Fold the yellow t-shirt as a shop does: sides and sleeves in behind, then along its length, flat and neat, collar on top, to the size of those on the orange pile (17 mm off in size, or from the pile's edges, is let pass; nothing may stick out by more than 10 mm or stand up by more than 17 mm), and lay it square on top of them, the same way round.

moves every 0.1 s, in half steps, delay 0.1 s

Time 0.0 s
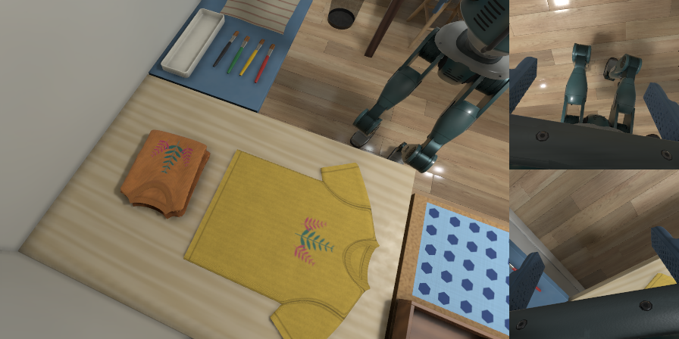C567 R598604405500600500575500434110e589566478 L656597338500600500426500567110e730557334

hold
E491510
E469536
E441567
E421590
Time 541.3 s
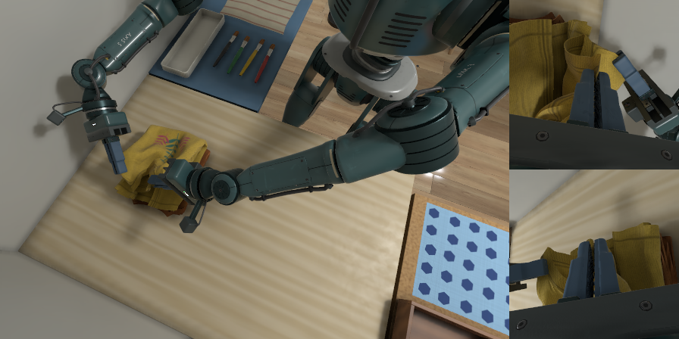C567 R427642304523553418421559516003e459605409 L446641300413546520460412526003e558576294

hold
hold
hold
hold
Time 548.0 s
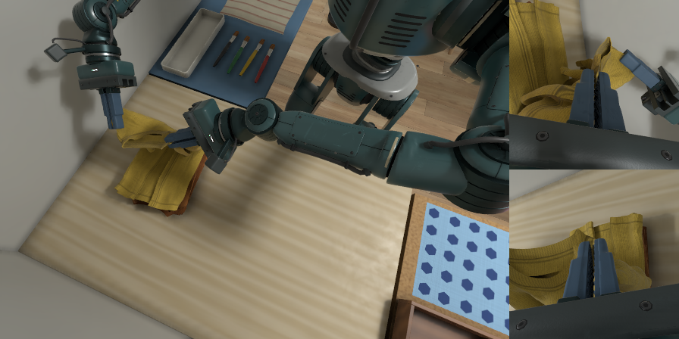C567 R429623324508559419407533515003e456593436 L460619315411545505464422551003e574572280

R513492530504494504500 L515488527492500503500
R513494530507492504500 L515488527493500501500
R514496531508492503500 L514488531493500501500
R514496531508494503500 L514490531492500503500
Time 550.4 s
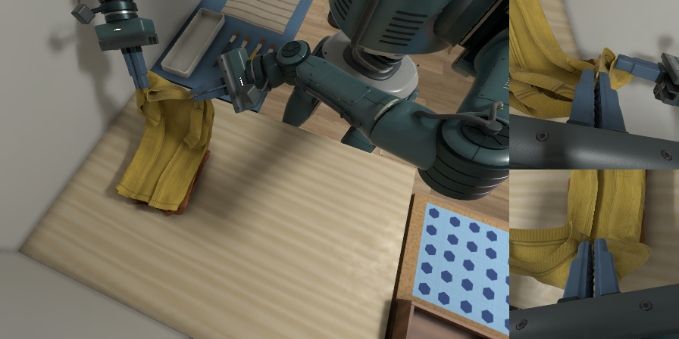C567 R440620348514574434403522504003e461585454 L472612339408538496469431565003e568571284

R501498496486504494500 L499498499
R503496497484504493500 L500498497
R503496497484502493500 L500498497
R503496494483502494500 L499500499
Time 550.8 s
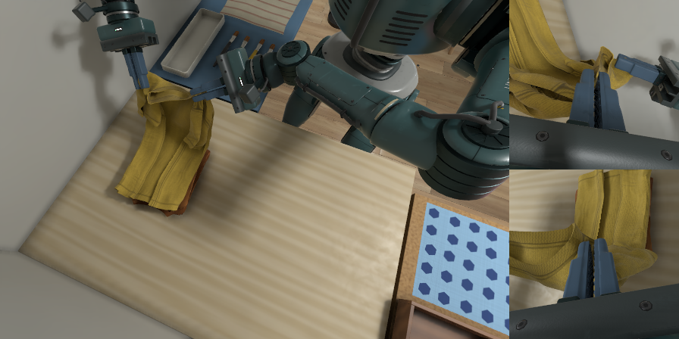C567 R440620347516567427404527504003e462585457 L472612338408538496469431565003e568571284

R503496494482504493500 L497500497
R503496494483504491500 L497500497
R503496494484502493500 L499500496
R503496494484502493500 L499500496
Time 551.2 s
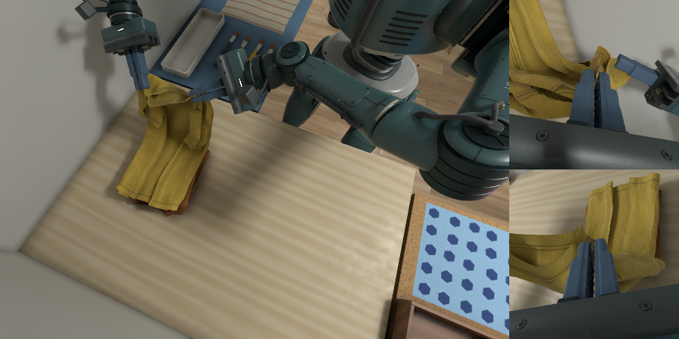C567 R441619346517556419406533503003e463586459 L471612338408538496469431565003e568571284

R503496494483504491500 L499500496
R504496493483504491500 L497500494
R504496493484502493500 L497500494
R504496493484502493500 L497500494
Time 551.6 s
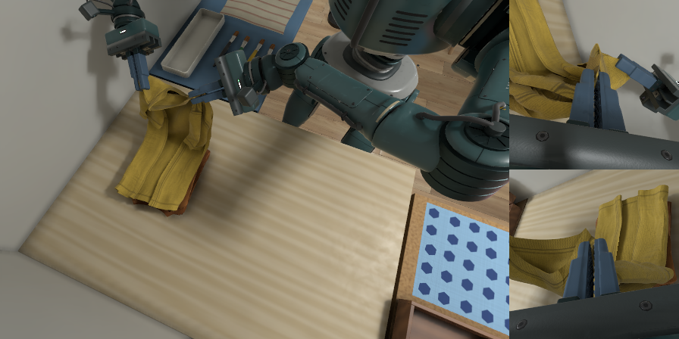C567 R441618345518544412408539500003e464586461 L471612337408538496469431565003e569571284

R504496493484504493500 L497500492
R506498489484502493500 L494500489501500501500
R507500484484500493500 L494500486503500500500
R509502477486498491500 L490502482504500499500
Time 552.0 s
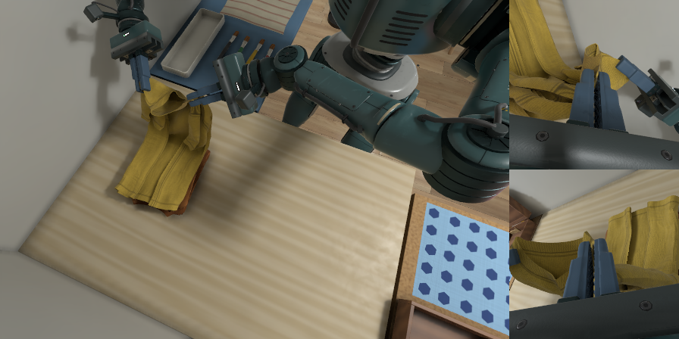C567 R442617343518533407410543498003e465588461 L470612335408538497469431565003e569571283

R507504470486498491500 L486502477504500499500
R507506468486498491500 L486504474504500499500
R504508467487500490500 L485504473504500499500e506496497
R502506470492500491500 L486504474504500499500e506494497
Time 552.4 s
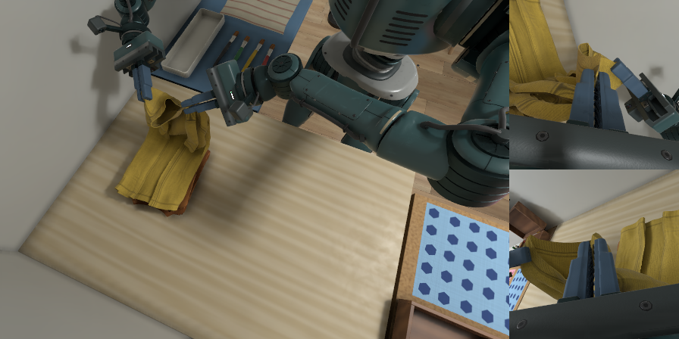C567 R444618337521521405413548492003e463593457 L467613330408539498468429563003e571572282

R500508472497498494500 L487504476504500499500
R496506473501498496500 L487506476506500497500
R493508473506500497500 L487508476506500497500
R490508473506500497500 L486508477506500497500
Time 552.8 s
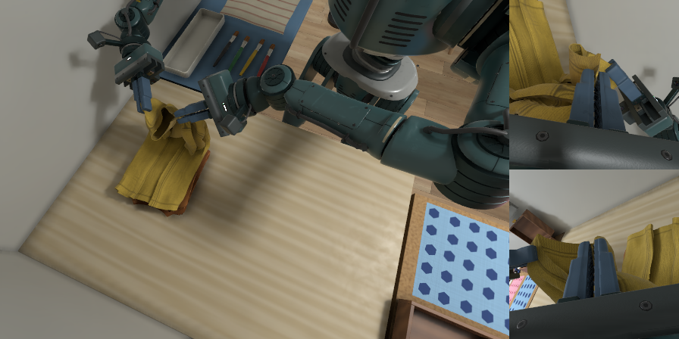C567 R444620331523517404415552489003e462598452 L464614325409540499467427560003e572571281

R490510473506500497500 L487510479506500497500
R487510473506500497500 L487512479506500497500
R489510474506500497500e489498469 L487512479507500499500
R489508474506500497500 L487512479507500499500
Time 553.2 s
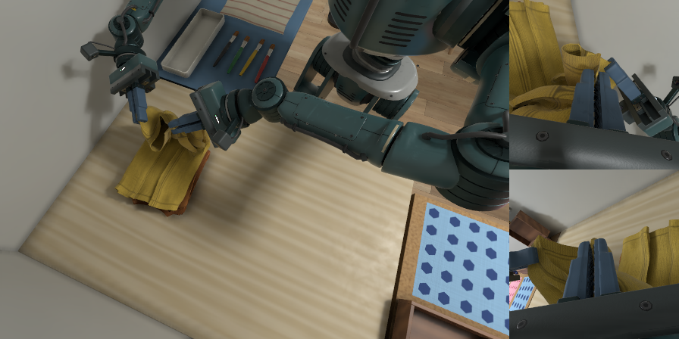C567 R441622325523521405416554492003e460599445 L462616320409542501466425557003e572572281

R487508476506500497500 L489512477506500497500
R487510476506500497500 L489514477506500497500
R487510479506500497500 L489514480506500497500
R487512479506500497500 L490516482508500497500
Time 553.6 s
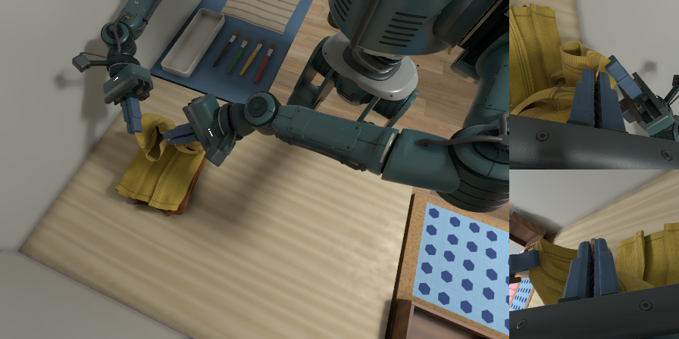C567 R439624320524524406417556494003e458599439 L459618316410544503464423553003e572573281

R489512480508500497500 L492514480508500497500
R489514480510500499500 L492516477507500496500
R489514480510500499500 L493516479507500496500
R487516482508502497500 L492516480507500499500
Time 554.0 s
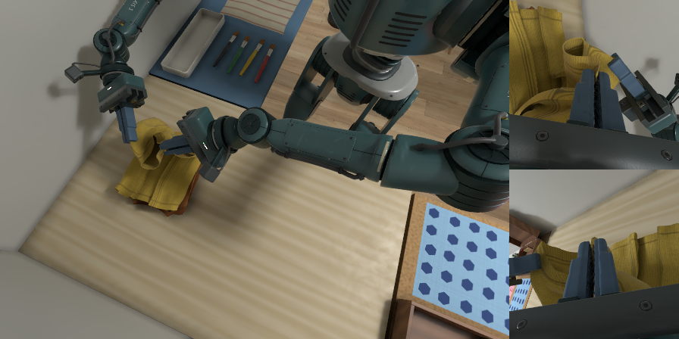C567 R436626316524529408418558497003e457599433 L457622311411546505462421549003e572573281

R489516483508502497500 L493518479507500499500
R489514483508502500500 L494520477508500497500
R489514486510502499500 L494518480508500497500
R490516487508500497500 L496518482506500497500
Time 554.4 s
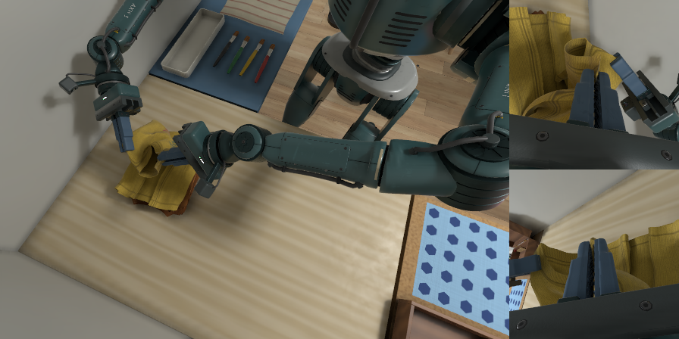C567 R434630312524535409419559501003e456598427 L455626307412547508461419544003e571574282

R492514489506500497500 L496516484506500497500
R494510491504500499500 L497512489
R496506496 L499508493
R497502497 L499502496501500499500
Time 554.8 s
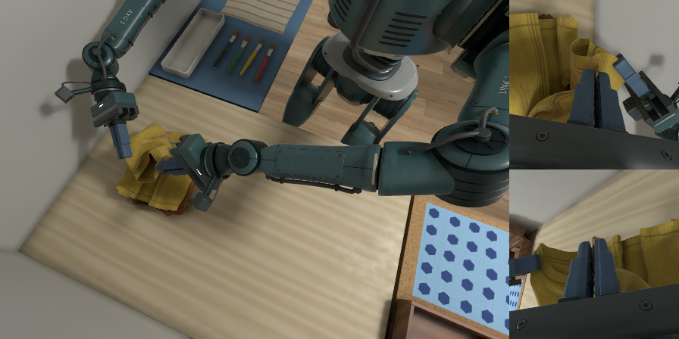C567 R432632309524539411420560504003e456598423 L454629304413548510460418541003e570573283

hold
L500500500
hold
hold
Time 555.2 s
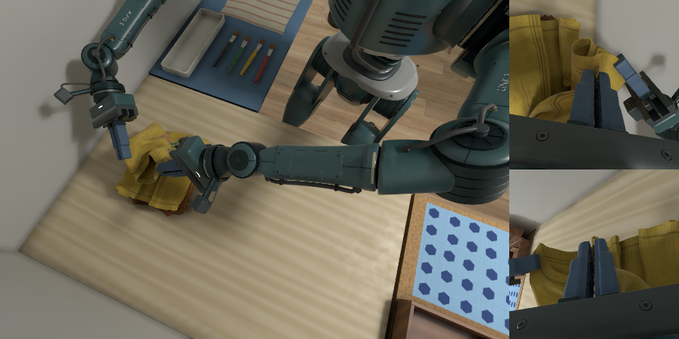C567 R432633309524539411420560505003e456598422 L454630303413549511459418541003e569572283

hold
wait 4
R499504499503500500500 L500504497503500500500
R496508496504500499500 L500508494
R492512491507502499500 L499514490504500499500
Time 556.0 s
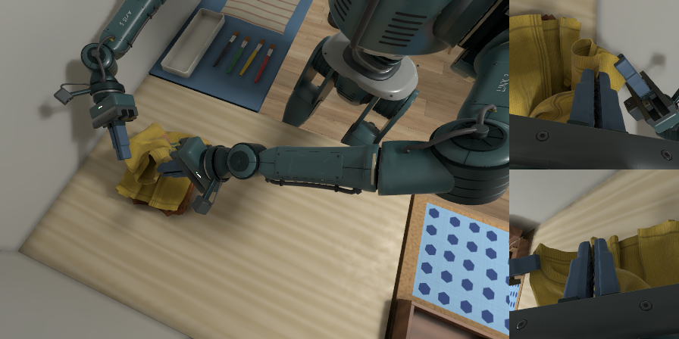C567 R432633309524540412420560505003e456598422 L454630303413548511459418540003e569573283

R490516490508502500500 L499516487506498497500
R490516490508500500500 L500518486508498497500
R490516490507500499500 L501520487507500499500
R489516491508502500500 L500520486506500497500
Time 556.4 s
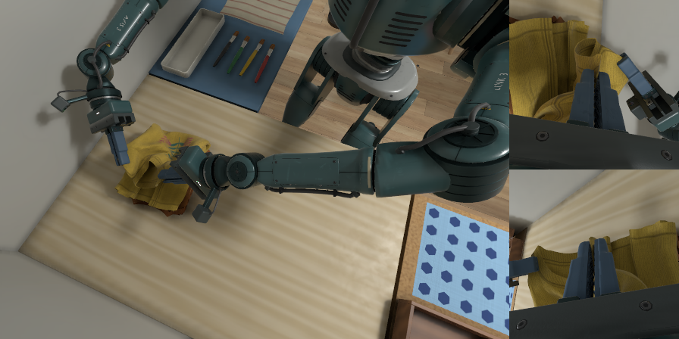C567 R430636307524545414420559509003e456598417 L454634300414549513458417536003e568573284

R490518490510502499500 L499520487506500497500
R489516491510502499500 L499518487506500497500
R492516491508502500500 L500520489507500499500
R492516491508502500500 L501518487508500497500
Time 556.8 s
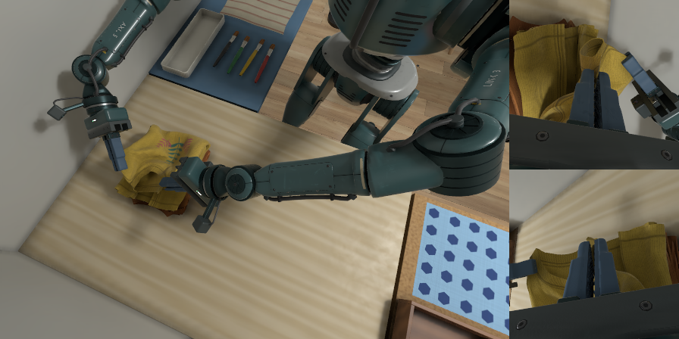C567 R427640305523551417421559514003e456598412 L454638297415550515456416533003e566573286

R492518491507500499500 L503520489507500496500
R490518493507500499500 L501518490506500497500
R492518494508502500500 L501522490507500499500
R492516494511502500500 L501522490507500499500
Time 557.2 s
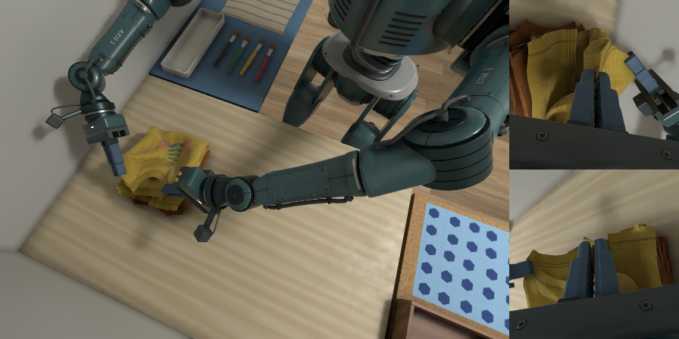C567 R426644303523555420421559517003e457598407 L454642295416551518455415528003e564573288

R490516496511500500500 L501520490508500500500
R489516494510500501500 L501520490508500500500
R490518496510502501500 L501522490510502499500
R492518497510502501500 L501520493508502497500
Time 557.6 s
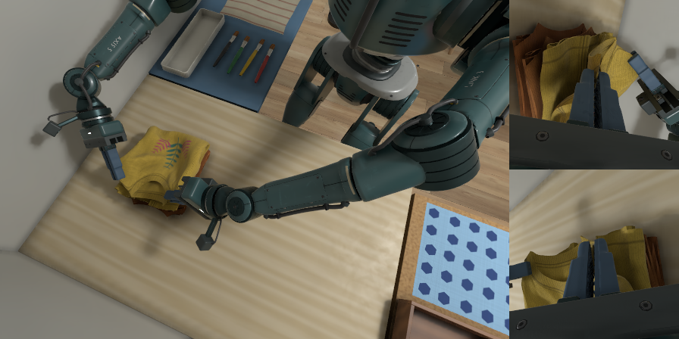C567 R424647302523561424421557522003e458597401 L455647293416550522454414523003e562576289

R492518497510500501500 L501520493507502499500
R493518496510500501500 L501522493507500499500
R496518496510500499500 L503522494507500499500
R496518499507502499500 L501520499507500499500e501528499
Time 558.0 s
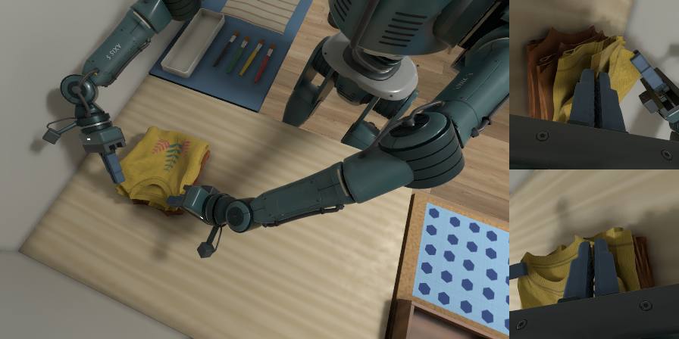C567 R422651301522566429420555526003e460597394 L455652291417550525453414519003e561580291

R496516499506502500500 L500518500e506526497
R499514499504500499500 L500512497504500499500
R500510497 L500508497
hold
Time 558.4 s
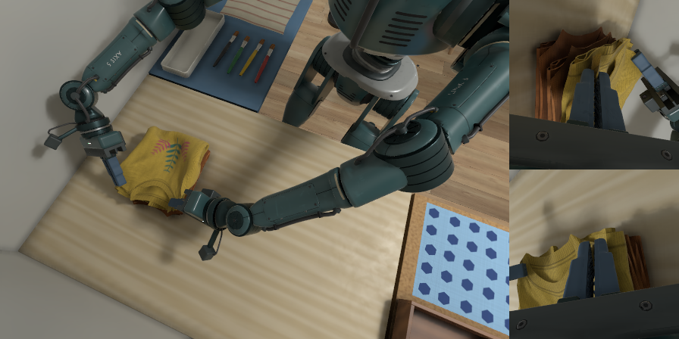C567 R422654301523569431421555528003e463598388 L455655291418550527453413516003e561585291

hold
hold
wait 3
R500494503499500501500 L499492501
R501486504496500504500 L500484503496498501500
